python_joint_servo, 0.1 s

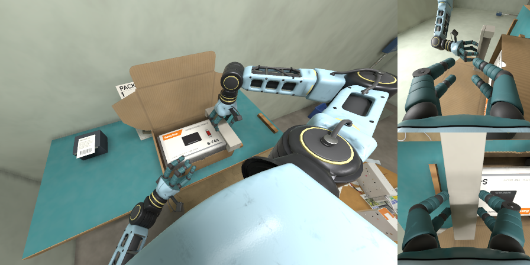R joints 85 95 -91 130 87 -85 -40, 340 -356 192, 0 1 -100, 26 97 1, 48, tips 19 -32 131, 19 33 131, -19 33 131, -19 -31 131. L joints -6 20 -49 104 136 -38 -118, 282 -127 187, 14 -94 32, -8 -33 -94, 30, tips 19 23 131, 19 -23 131, -19 -23 131, -19 24 131. Torso joints 710. Base. Head -38 54. Camera 108 -40 641, 46 -37 -81, -62 -78 0
right.servo_j([1.484, 1.659, -1.585, 2.264, 1.522, -1.483, -0.706])
right.gripper.move(0.048)
right.move_thumb(0.019, -0.032, 0.131)
right.move_index(0.019, 0.033, 0.131)
right.move_middle(-0.019, 0.033, 0.131)
right.move_ring(-0.019, -0.031, 0.131)
left.servo_j([-0.111, 0.341, -0.861, 1.813, 2.381, -0.664, -2.053])
left.gripper.move(0.030)
left.move_thumb(0.019, 0.023, 0.131)
left.move_index(0.019, -0.023, 0.131)
left.move_middle(-0.019, -0.023, 0.131)
left.move_ring(-0.019, 0.024, 0.131)
torso.move(0.710)
base.move(0.000, 0.000, 0.000)
head.move(-0.670, 0.942)

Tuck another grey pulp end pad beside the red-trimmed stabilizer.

right.servo_j([1.474, 1.630, -1.594, 2.222, 1.512, -1.466, -0.719])
right.gripper.move(0.033)
right.move_thumb(0.019, -0.019, 0.128)
right.move_index(0.019, 0.013, 0.127)
right.move_middle(-0.019, 0.013, 0.127)
right.move_ring(-0.019, -0.011, 0.126)
left.move_index(0.019, -0.023, 0.130)
